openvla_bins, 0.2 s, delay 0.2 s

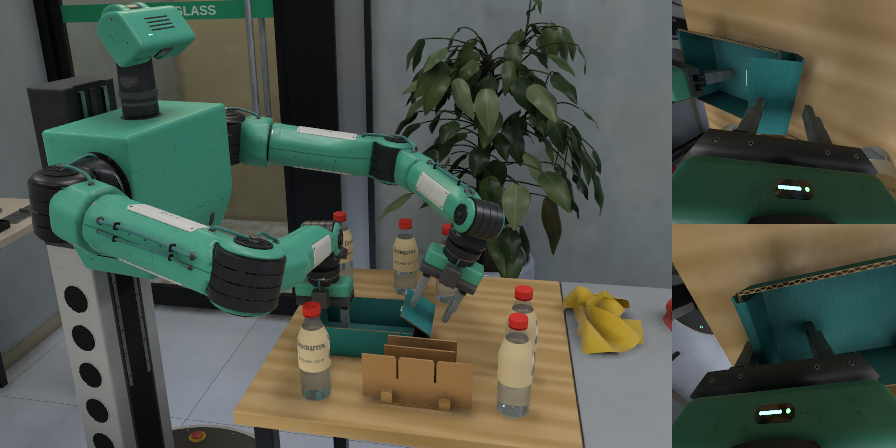R -16 224 1394, 7 94 34, 97 1 -23, 61. L 186 165 1325, -36 84 41, 90 42 -7, 57. Base. Camera 1493, -4 -94 -35

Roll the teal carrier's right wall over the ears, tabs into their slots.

128 128 128 128 128 128 143 119 129 131 128 128 129 133 128 128 128
